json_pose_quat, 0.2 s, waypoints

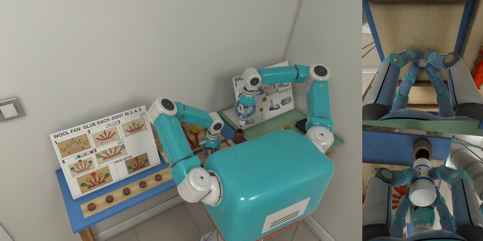R 400 -174 984, 0 0 -100, -83 56 0, 26, tips 0 -20 123, 20 0 123, 0 20 123, -20 0 123. L 361 22 817, 0 0 -100, 63 78 0, 13, tips 0 12 124, 13 0 125, 0 -14 124, -13 0 125. Base. Camera -418 555 1834, 69 -32 -65, -41 -91 2
{"right": {"position": [0.400, -0.174, 0.984], "rotation": [0.001, 0.470, -0.883, -0.001], "gripper": 0.026, "thumb": [0.000, -0.020, 0.123], "index": [0.020, 0.000, 0.123], "middle": [0.000, 0.020, 0.123], "ring": [-0.020, 0.000, 0.123]}, "left": {"position": [0.361, 0.022, 0.817], "rotation": [0.001, -0.333, -0.943, 0.001], "gripper": 0.013, "thumb": [0.000, 0.012, 0.124], "index": [0.013, 0.000, 0.125], "middle": [0.000, -0.014, 0.124], "ring": [-0.013, 0.000, 0.125]}, "base": [0.000, 0.000, 0.000]}

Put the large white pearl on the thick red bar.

{"right": {"gripper": 0.012, "thumb": [0.000, -0.010, 0.119], "index": [0.003, 0.004, 0.115], "middle": [0.000, 0.001, 0.113], "ring": [-0.003, 0.004, 0.115]}, "left": {"position": [0.361, 0.022, 0.816], "gripper": 0.000, "thumb": [0.000, 0.011, 0.122], "index": [0.008, 0.000, 0.121], "middle": [0.000, -0.010, 0.122], "ring": [-0.009, 0.000, 0.121]}}
